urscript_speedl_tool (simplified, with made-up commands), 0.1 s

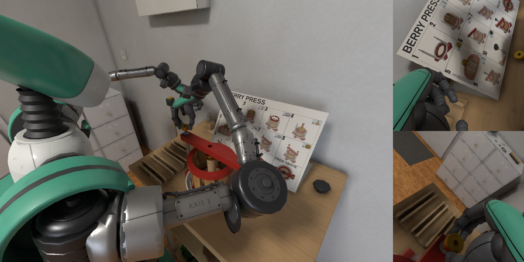R -72 331 550, 0 100 0, -87 0 49, 21, tips 15 29 124, 24 66 125, 7 64 125, -10 42 56, -22 42 51. L -59 379 750, -1 100 0, -100 -1 1, 16, tips 17 -25 107, 17 -68 108, 6 -44 74, -10 -40 66, -22 -39 59. Base. Camera 580, -5 54 84, 100 10 0

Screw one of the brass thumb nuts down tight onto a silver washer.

right: speedl(in_tool([-0.006, 0.004, 0.017, 0.00, 0.00, 0.00]), a=5)
right: rq_move(239)
right: set_thumb([0.000, 0.000, 0.000])
right: set_index([0.000, 0.000, 0.000])
right: set_middle([0.000, 0.000, 0.000])
right: set_ring([0.000, 0.000, 0.000])
right: set_little([0.000, 0.000, 0.000])
left: speedl(in_tool([0.000, 0.000, 0.000, 0.00, 0.00, 0.00]), a=5)
left: rq_move(212)
left: set_thumb([0.000, 0.000, 0.000])
left: set_index([0.000, 0.000, 0.000])
left: set_middle([0.000, 0.000, 0.000])
left: set_ring([0.000, 0.000, 0.000])
left: set_little([0.000, 0.000, 0.000])
set_base([0.000, 0.000, 0.00])
